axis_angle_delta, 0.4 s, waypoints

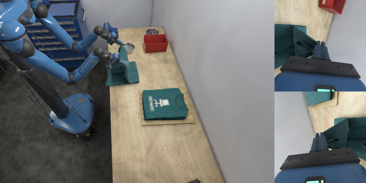R 663 -148 1131, 79 -2 -61, -61 1 -79, 3. L 664 113 1131, 79 -1 -61, 61 -2 79, 3. Base. Camera 603 -1023 1991, 11 57 -81, 99 -15 3

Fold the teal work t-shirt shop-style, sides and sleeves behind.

right position: 4.1 -0.1 3.4; rotation: -0.01 1.00 -0.02 5.7; gripper: 0.0
left position: 4.1 -0.1 3.4; rotation: 0.00 1.00 0.00 5.8; gripper: 0.0
base: 0.0 0.0 0.0
